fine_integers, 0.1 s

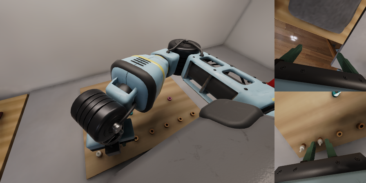R 314 -24 45, -1 0 -100, -28 -96 0, 30. L 352 507 181, 0 0 -100, 0 -100 0, 110. Base. Head -30 50. Camera 207 -38 419, 56 -32 -77, -50 -87 0
31398,-2428,4520,-31078,4422,107,3047,35168,50682,18099,-31416,0,-1,11000,0,0,0,-5230,8742

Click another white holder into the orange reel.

31398,-2428,3720,-31077,4417,102,3047,35162,50687,18097,-31416,0,-1,11000,0,13,0,-5220,8740
